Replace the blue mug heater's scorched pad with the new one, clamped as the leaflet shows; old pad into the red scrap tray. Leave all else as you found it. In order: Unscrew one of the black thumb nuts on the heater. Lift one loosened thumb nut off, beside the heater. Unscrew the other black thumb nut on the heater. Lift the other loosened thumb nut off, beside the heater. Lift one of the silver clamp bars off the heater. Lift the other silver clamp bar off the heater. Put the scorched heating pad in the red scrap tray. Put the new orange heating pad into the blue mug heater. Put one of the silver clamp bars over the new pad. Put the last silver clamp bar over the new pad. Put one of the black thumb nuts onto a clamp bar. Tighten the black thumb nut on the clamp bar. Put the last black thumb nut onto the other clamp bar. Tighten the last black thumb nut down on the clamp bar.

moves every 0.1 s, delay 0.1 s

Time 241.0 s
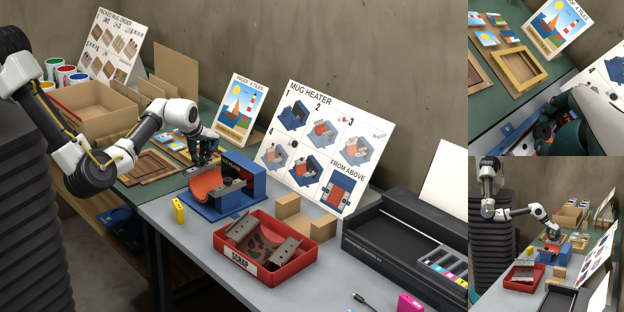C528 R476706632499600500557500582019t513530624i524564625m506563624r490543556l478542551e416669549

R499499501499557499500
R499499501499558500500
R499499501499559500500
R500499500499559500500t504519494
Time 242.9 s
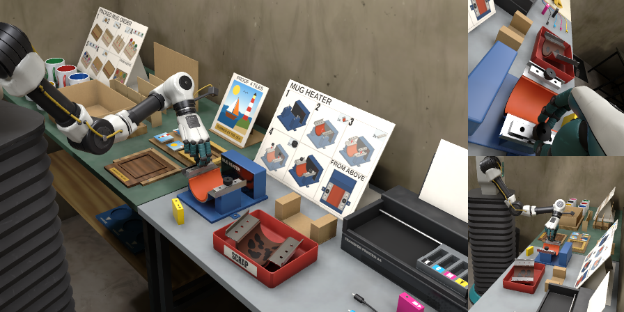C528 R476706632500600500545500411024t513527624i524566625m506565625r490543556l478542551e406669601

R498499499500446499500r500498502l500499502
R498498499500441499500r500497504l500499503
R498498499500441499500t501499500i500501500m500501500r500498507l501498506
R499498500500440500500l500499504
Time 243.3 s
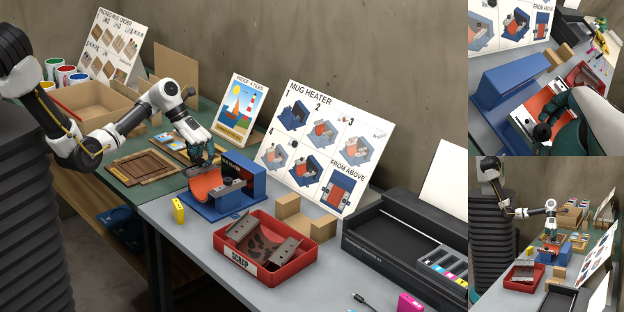C528 R476706632499600500590500456029t514525624i524569625m506569625r490541558l478541552e399677587

R499498500501440500500r500500504l500500502
R500498500501440500500r500500502l500500502
R499498500501441500500r500500502
R499498501501443500500r500500502
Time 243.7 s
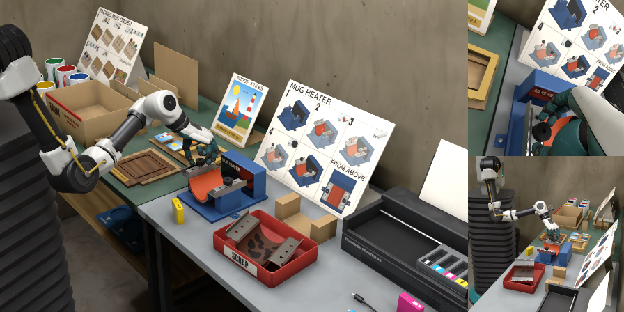C528 R476706632500600499593500537031t515524624i524570625m506570625r490540564l478540557e403678563

R498498501501447501500l500500501
R499498501501450501500
R499498501501452501500l501500501
R500497501501452501500
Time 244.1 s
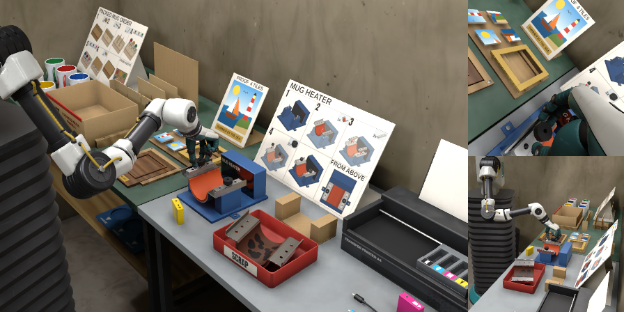C528 R475706632500600499542501591031t515524624i524570625m506570625r490540566l478540558e418667547

R500497500501453501500l501499501
R500498500500451501500
R500498500500448501500
R500497501500445501500
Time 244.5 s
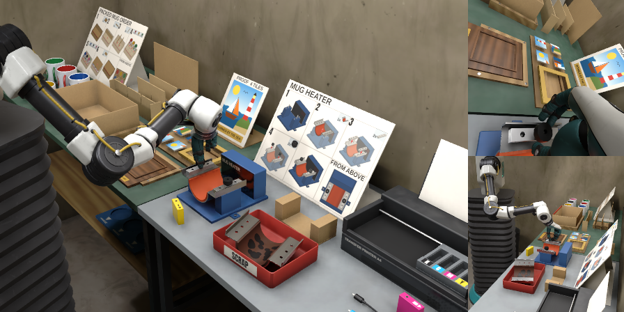C528 R476706632501600499477501597031t515524624i524570625m506570625r490540566l479539559e428660552

R499497501500444501500t501506499i500497499m500497499r500500499l500500499
R498497501500450501500t500500501i500500501m500500501r500500501l500500501
R497497501499469501500t501508499i499497500m500497500r500500499l500500499
R498497500499488501500t501514496i499493498m500493498r500500497l500500497
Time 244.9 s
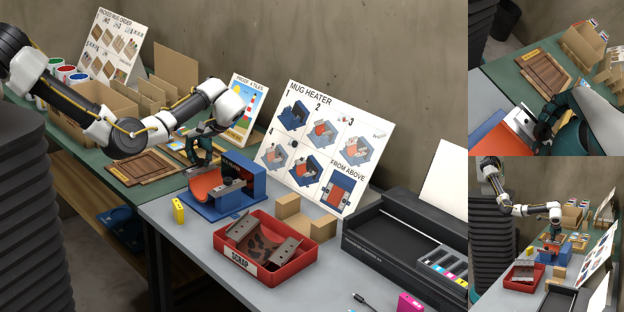C528 R476706632501600501417500556027t515527624i524568625m506568624r490540566l479539559e433657576

Rt502521494i499489497m500490496r500500497l501500497
R497497499t501515496i500494499m500494498r500500497l501501497
Rt502517495i499493498m500494498r500500497l501501498
R497497500499507500500t502518494i499491498m500493498l500500498
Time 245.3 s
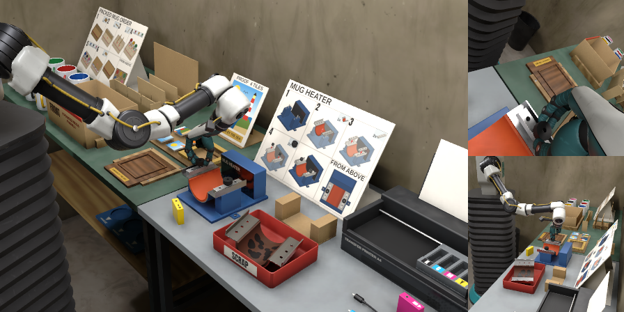C528 R476706632500600501412500547020t515530623i523565625m506564624r490540563l479539556e433656581

R498498500499527500500t502519494r500500497l500500498
R498497499500545500500r500500497l500500498
R497497499501553500500l500501498
R497497500501553500500m499493498r500501498l500501498
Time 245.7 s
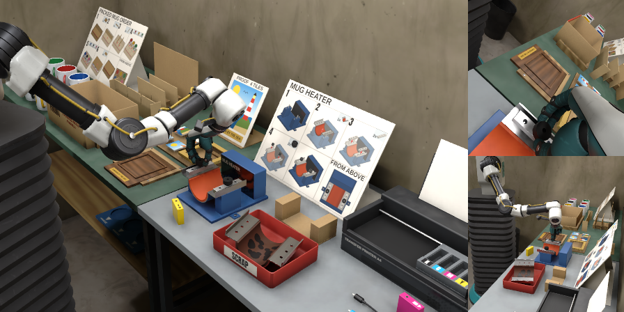C528 R476706632500600499432501573020t515529624i524565625m506564624r490540559l479540554e432658569

R497497501501552500500
R498498501501549500500t505519494r499501498l500501499
R498498501501548500500
R498497501500549500500
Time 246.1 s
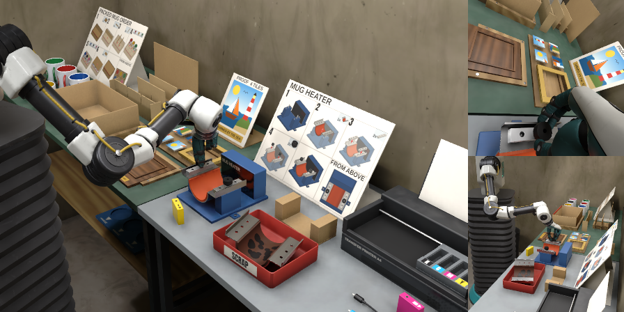C528 R476706632500600500495500600020t514529624i524564625m506564624r490541557l479541552e427661549

R498497501500549500500m500492497r500502499
R499498502500551499500
R499498502500553499500
R499497501500556499500
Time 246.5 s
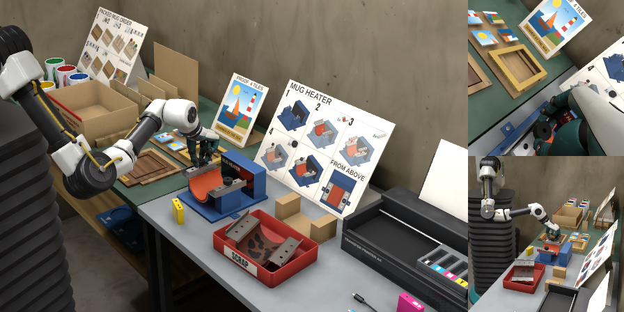C528 R476706632499600500559500581020t515530624i524564625m506564624r490543556l478542551e415670549

R499498501499559500500
R499498502499560500500
R499498502499560499500
R500498501499560499500
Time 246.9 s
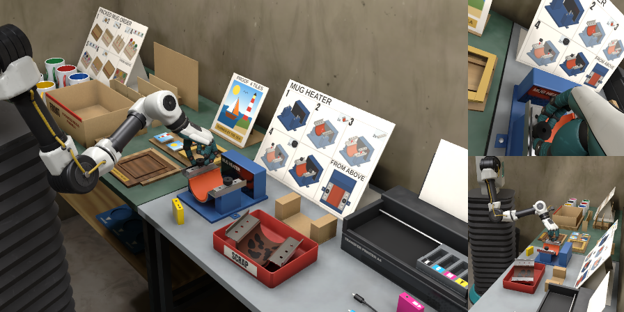C528 R476706632499600501599501514020t516530624i524565625m506564624r490543556l478542551e400679570

R500497501499561500500
R500497501499560500500
R500498501499560500500m500493497l500500499
R500497500498546500500t501509498i499496499m500497499
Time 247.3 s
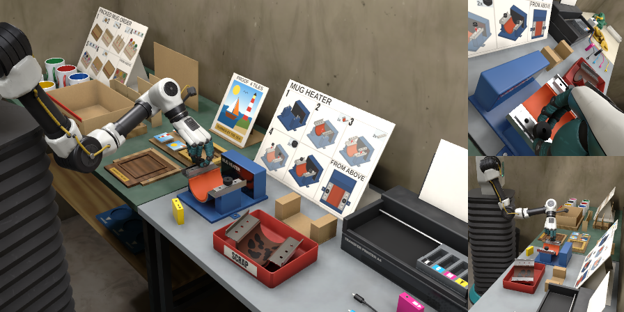C528 R476706632500600501577501436020t516529624i524564625m506564624r490543556l478542551e401675592

R499497500498524500500t500499500i500501500m500501500l500500501
Rm500501500l500500501
R499497499500502500500i500501500
hold
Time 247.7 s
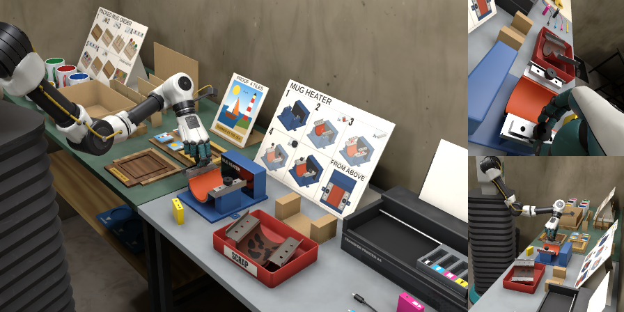C528 R476706632500600500545500411023t515527624i524565625m506565625r490543556l478542551e406669601

hold
hold
R499498500500477500500t501499500i500503500m500503500
R499498500500453500500
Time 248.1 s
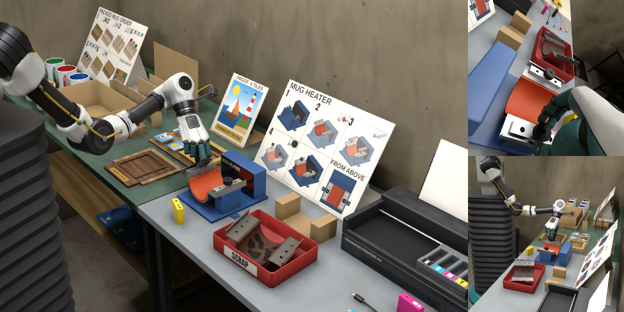C528 R476706632500600500546500411024t515527624i523566625m506565624r490543556l478542552e406669601

R497499499500441500500t501498499
R498498499500440500500t500498500r500499501
R499498499500440500500i500501500m500501500r500498503l501498503
R499498500501440499500t499499501m500501501r500499503l501499503
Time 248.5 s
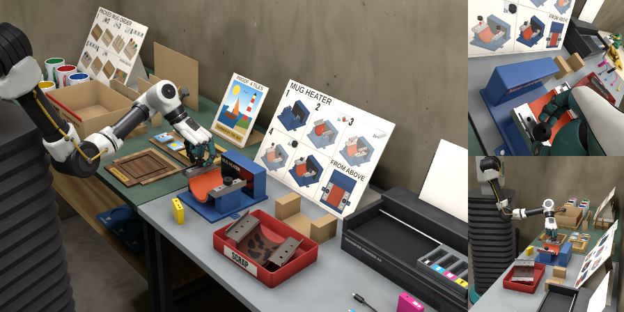C528 R476706632499600499596501472029t516525624i523569625m506568624r490542557l478542552e399678585

R499498500501440499500r500499506l501498505
R499498501501440500500r500499505
R499498501501442500500m500501500r500499503l500499504
R498498501501444500500r500500502l500500502
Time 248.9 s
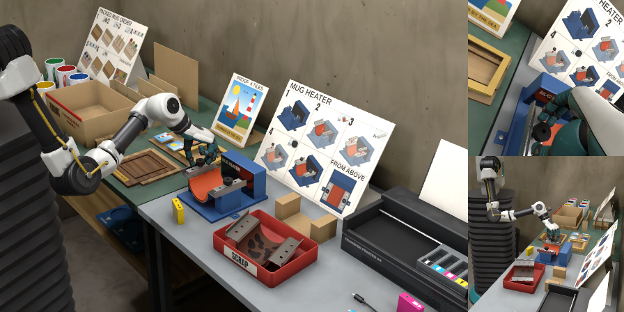C528 R476706632500600499586500551030t515524625i523569625m506569625r490541563l479539557e404677562

R498498500501447501500r500500502l500500502
R499497501501450501500
R499498501501452501500r500500502
R499498501501453501500
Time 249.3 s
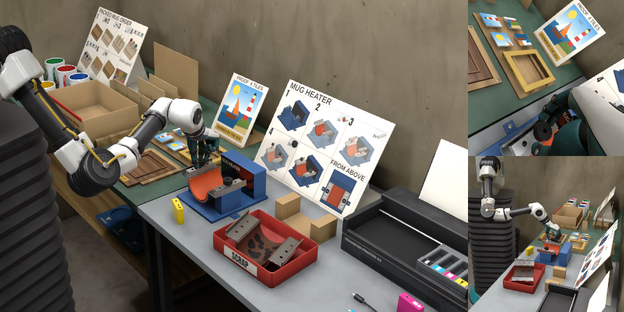C528 R476706632501600499529501596031t515524625i523569625m506570625r490541565l478539559e419666547

R499498501501453501500
R500497501500450501500
R500497500500447501500t500502500m500499500
R499497501500445501500t500504499
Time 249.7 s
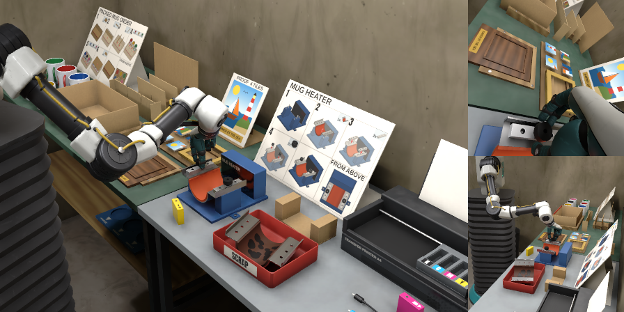C528 R476706632501600499463501593031t515524625i523569625m506570625r490541566l478539559e429660554

R499498501500443501500t501511498i500496500m500495499r500500498l501500499
R498497501500454501500t500505499i500499500m500498499r500499500l501500500
R497496501500475501500t501510497i500495499m500495498r500500498l500500498
Rt500516495i499492498m500493498r500500497l500500497
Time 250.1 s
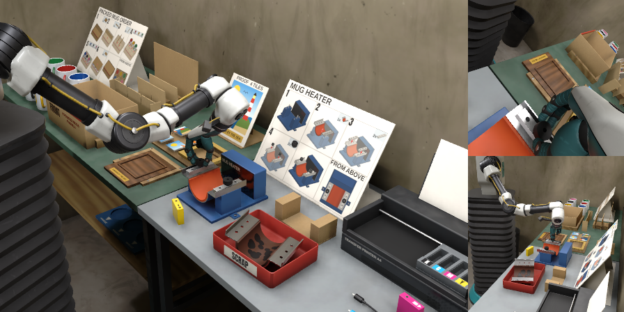C528 R476707632500600500413500549023t516529624i524568625m506567624r490540565l479539559e433657578

Rt500516495i499493498l501500497
R497497500t500517495i499493498m500493498r500500497l501501497
Rt501519494i499492498m500492497r500500497
R497497500500512500500l500500498
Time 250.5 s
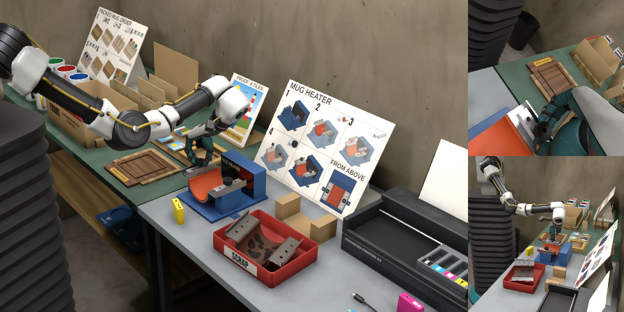C528 R476706632500600500412500547020t516531624i523565624m506565624r490540561l479540555e433656581

R498498500500533500500m500492497r500500497l500500498
R498498500500549500500l500501498
R497497500500553500500
R497497500501552500500r500501498l500501498
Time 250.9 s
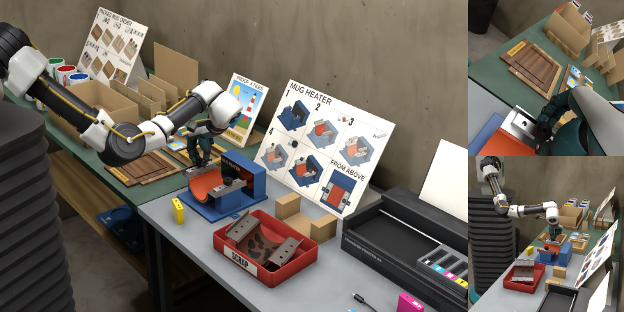C528 R476706632500600499443501582019t516531624i524565625m506565624r490540558l479540553e432659567

R498498501501551500500
R498498501501549499500
R498497501500548499500r499501499l500501499
R499497502500548499500
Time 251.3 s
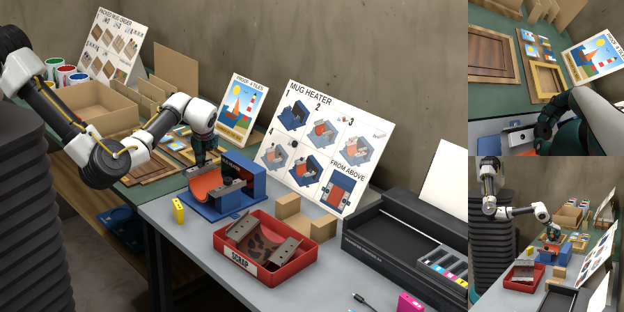C528 R476706632500600500510501600019t515531624i524565625m506566624r490541557l478541551e426661548

R499498502500548499500
R499498501500550499500t504519494m500491497r500502499
R500498501500553499500
R500498501499557499500
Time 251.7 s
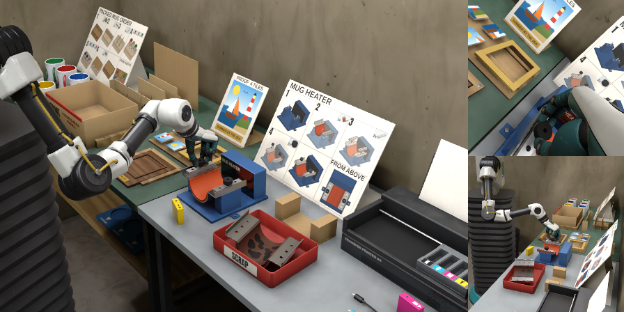C528 R476706632499600500570500571019t515531624i524565625m506566625r490543556l478542551e413671550

R500498501499560499500
R500498501499560500500
R500498501498560500500
R500498501498561500500
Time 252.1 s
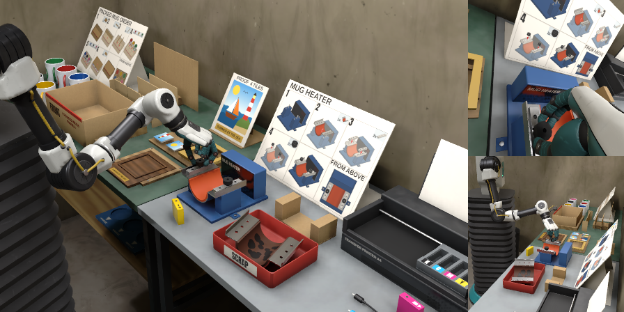C528 R476706632499600502600501498019t516531624i524565625m506565625r490543555l478542550e400679571

R500498500498561500500
R500498500498561500500
R500497500498558500500t503516495i499494498m500493497
R499497500498540500500t501506498i500498499m500497499
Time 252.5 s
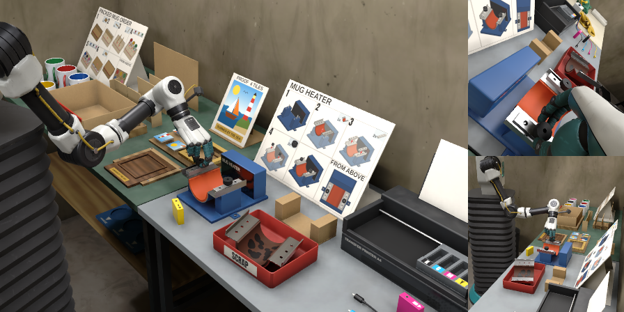C528 R476707633500600501565501424019t516531624i524565625m506565625r490543555l478542550e401674593

R499497499t500499500i500501500m500501500
Ri500501500
hold
hold
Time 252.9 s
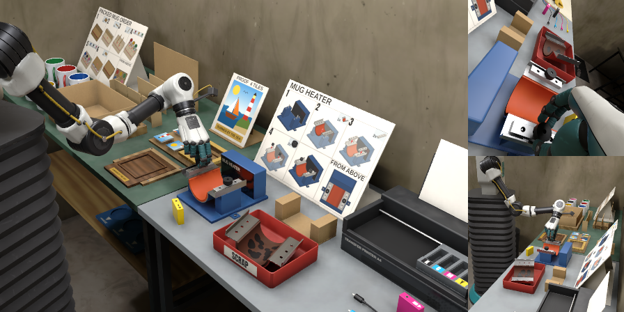C528 R476706632500600500545500411023t515528624i524566625m506566625r490543555l478542550e406670601

hold
R499498500500477500500t501499499i500503500m500503500
R499498500500454500500
R497498499500442500500i500501500
R498498498500440500500t500499500
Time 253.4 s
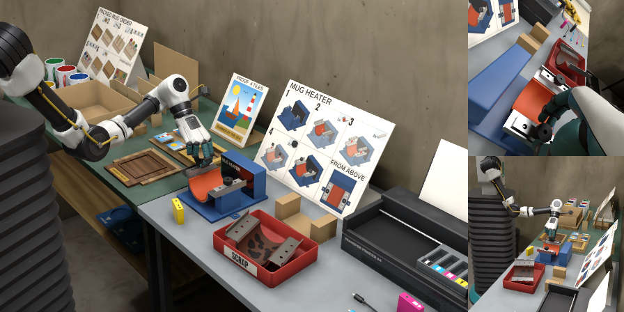C528 R476707633500600500569500428026t516527624i524568625m506568625r490543555l478542550e402674595

R499498499500439500500
R499498500500440499500t499498500i500501500r500498504l500499503
R499498501501441499500t499498501i500501501
R499499500501440500500r500499503
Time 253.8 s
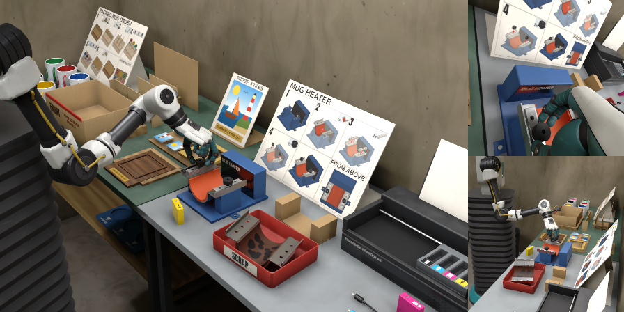C528 R476706632500600499600500502028t516526624i524568625m506569625r490543556l478542551e399679574

R499498500501442500500i500501501r500498503l501498503
R498498500501444500500i500501500m500501501r500497504l501498503
R498498501501447501500l500499502
R499498501501450501500r500500502l500500502
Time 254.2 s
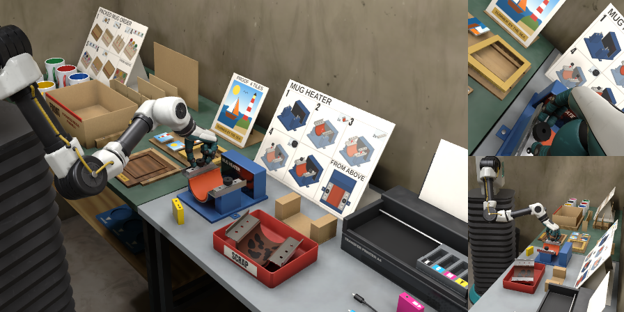C528 R476706632501600499567500574030t516524625i524569626m506569625r490540561l479539555e412672551

R500497501501451501500r500500502
R499497501501452501500l501499502
R499497501501452501500r500500502l501500502
R500498501500450501500
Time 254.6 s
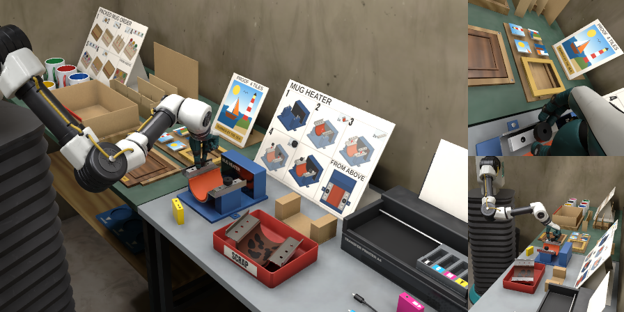C528 R476706632500600499505501600031t516524625i524570625m506570626r490539564l478539557e425662547

R500498500500448500500t499502500i500499500m500498500r500501502l500500502
R499498501500445500500t500504499i500498499m500498499r500501501l500500501
R499498501500443501500t500511498i499495499m500495498r500501499l500500499
R498497501500454501500t500505499i499498500m500497499r500501500l500501500
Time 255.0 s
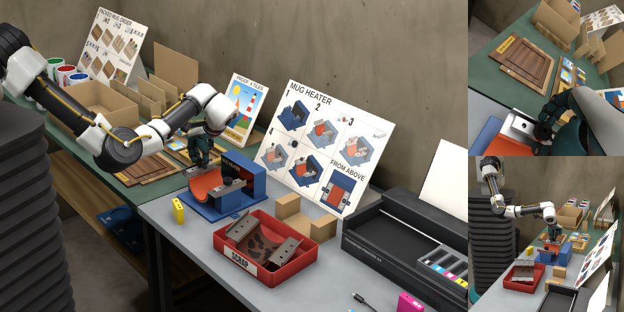C528 R476707632501600500439501579028t515526624i524569625m506569625r490540566l479539559e432659565

R497496501500475501500t501510498i499495500m500495499r500501498l500501498
Rt501517495i499492498m500493498r500500497l501500497
Rt501516495l501500497
Rt501517495r500500497l501501498
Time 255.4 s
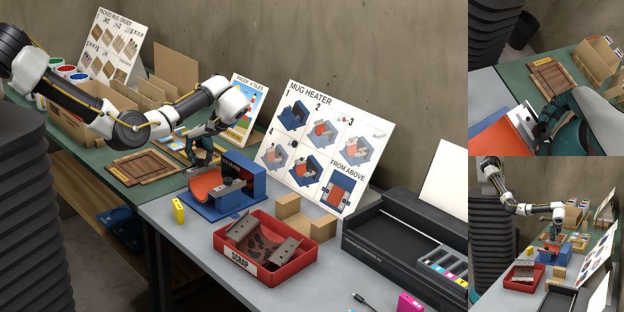C528 R476707632500600501412500547020t516530624i523566625m506564624r490541564l479540557e433656580

Rt501519494i499491498m500492498r500500497l500500498
R497498500499512500500l500500498
R498498500499533500500t501520493i499490497r500500497l500500498
R498498499500549500500t502520493m499493497l500501498
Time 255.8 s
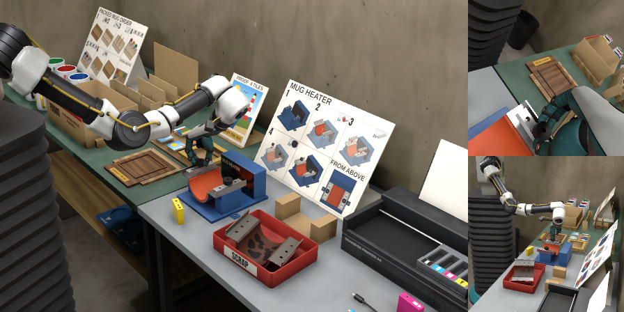C528 R476707632500600500414500551019t515530624i523565625m507563624r490540560l479540555e433656579

R497498499501553500500r500501497l500501498
R497498500501553500500
R498497501501550500500
R498497501501549500500t504520494m500492497r499501499l500501499
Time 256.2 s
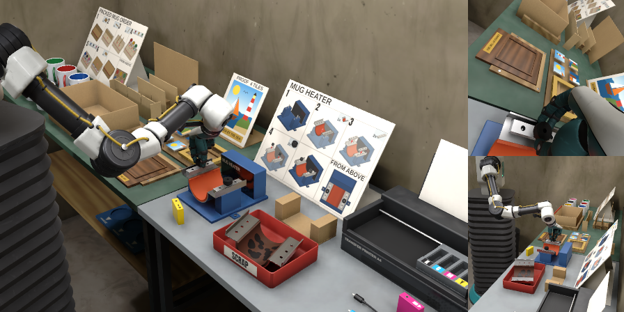C528 R476707632500600499467501594019t514531624i523565625m506564624r490541557l479541552e429660555

R498498501501548500500
R498498501500548499500
R498498501500549499500t505520493r500501499
R499498501500552499500
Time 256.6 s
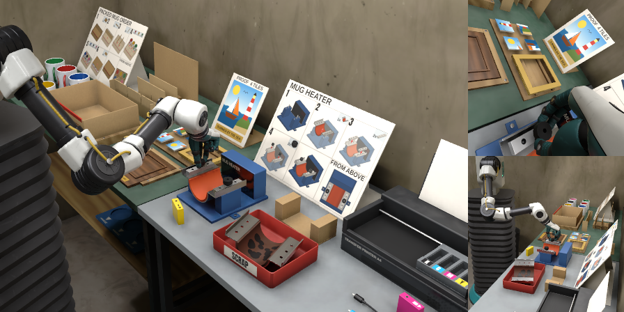C528 R476707632499600500533500594019t514531624i523565625m506564624r490542557l478542551e421665546

R499498501500554499500
R499497502500557499500
R499498502499559500500
R500498502499561500500
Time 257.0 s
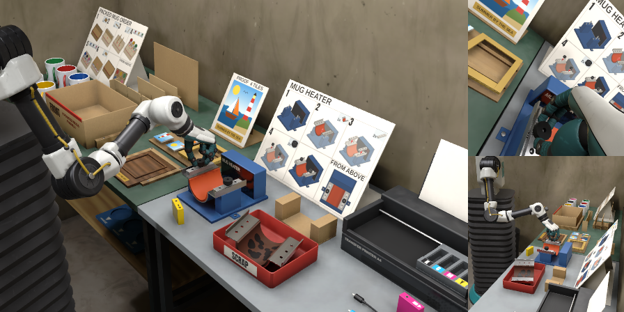C528 R476707632500600501588500548019t515531624i523565625m506564624r490542556l478542551e405677559

R500498501499560499500
R500497501499560499500
R500497501499561500500
R500498501499560500500
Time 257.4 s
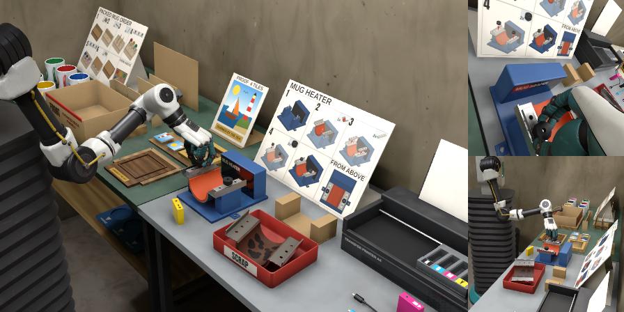C528 R475707632500600501594501466019t515531624i523565625m506564624r490542556l478542551e398678583

R500497500498558500500t503516495i499492498m500494498
R500497500498539500500t501506498i500497499m500498499
R500497500499518500500t500499500i500501500m500501500
Ri500502500m500501500
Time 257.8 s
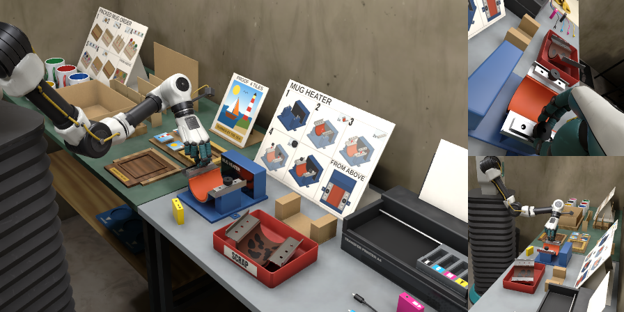C528 R476707633500600500548500412020t515530624i523565625m506564624r490542556l478542551e405670600

hold
R499497500499500500500
Ri500498500
Rt502502500
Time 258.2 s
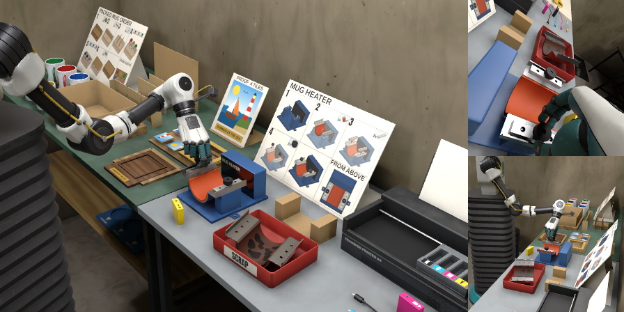C528 R476706632500600500544500410024t514528624i523567625m506565624r490542556l478542551e406669601

R499498499500489500500t502498500i500501500m500503500
R499498499500467500500m500504500
R498499499500449500500t502498499
R497499499500442500500t500498500m500501500r500500501
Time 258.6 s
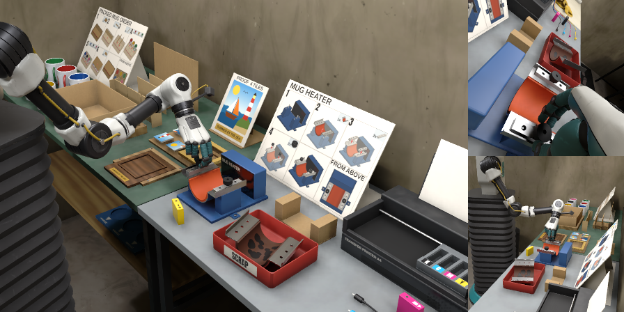C528 R476706633500600500561500421026t515526624i523567625m506568625r490542556l478542551e403672597

R498498499500440500500i500501500r500498503l500500503
R499498500501441500500m500500501r500498506l501498505
R499498500501441500500i500502500r500499504l500499503
R499498500501440500500m500501500r500500503l501498505
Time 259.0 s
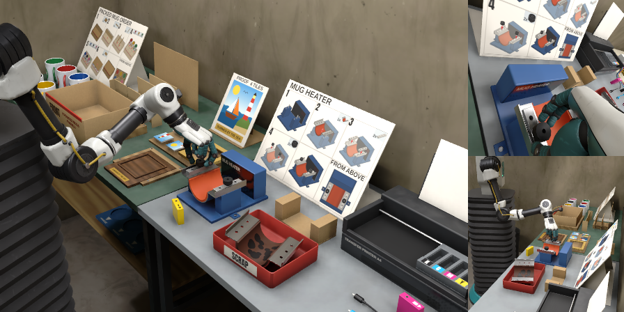C528 R476706632499600499600501490029t516524624i523568625m506569625r490541559l478541554e399679578

R499498500501440500500m500501500r500500502
R499498501501443500500
R499498501501445500500r500500502l500500502
R499498501501449501500r500500502
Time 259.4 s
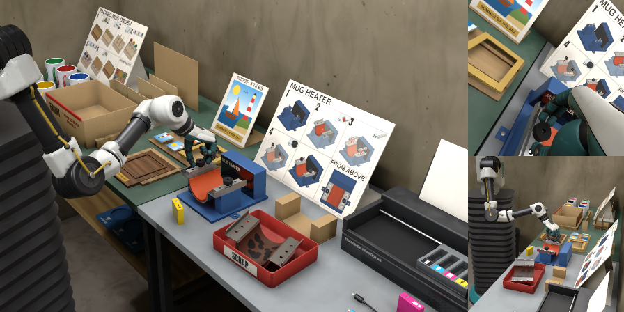C528 R476706632500600499575501566031t516524624i523570625m506570625r490540563l479539558e409674554

R499499500501451501500r500500502l500500501
R499499500501452501500r500500502
R500498500501452501500
R500497501500452501500
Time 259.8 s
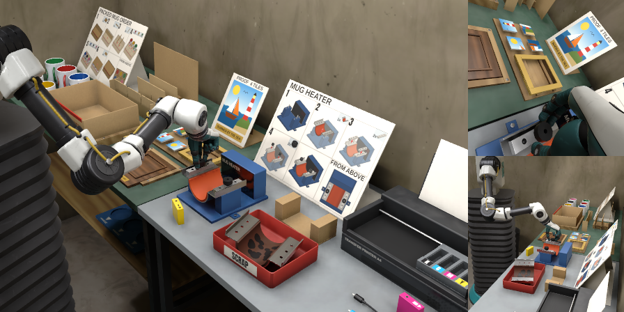C528 R476707632501600499514501599031t516524624i523570625m506570625r490540565l479539560e423663547

R500497501500450501500
R500498501500447501500t499503500i500497500m500497500
R499498501500445501500t500505499i500499500m500497499
R498497501500446501500t500502500i500497500m500497500
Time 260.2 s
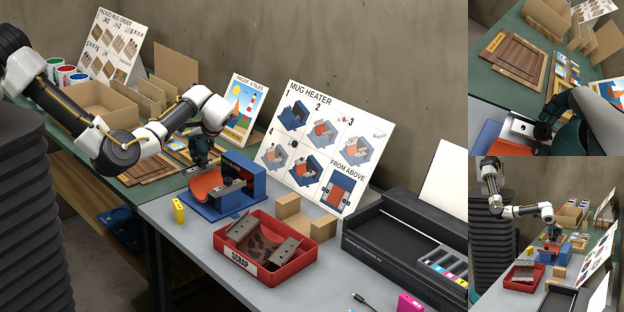C528 R476707632501600500448501585030t515525624i523569625m506569625r490540566l479539560e431660561

R497497501499463502500t500506499m500497499r500500499l500500499
R497497500499483501500t501513497i499494499m500494498r500500497l500500497
Rt501520494i499492498m500492497l501500497
R497497499t499498500i500502500m500501501r500500501l500500501
